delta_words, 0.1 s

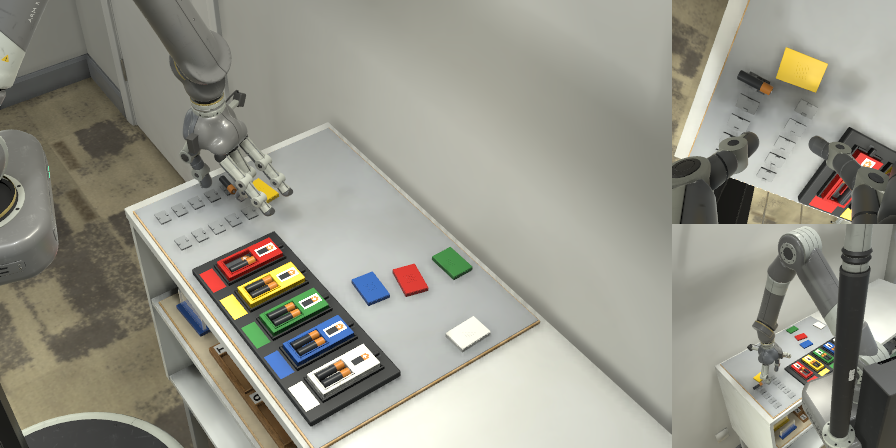R -239 1162 1328, 3 100 -2, 86 -4 -51, 57, tips 0 -41 176, 30 124 157, 0 39 178, -30 124 157. Base. Camera 1248, -2 69 72, 100 2 0

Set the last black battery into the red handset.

R left 3 down 6 away 43 cw 15 close 1t500501500i500500500m500500500r500500500 B500500500
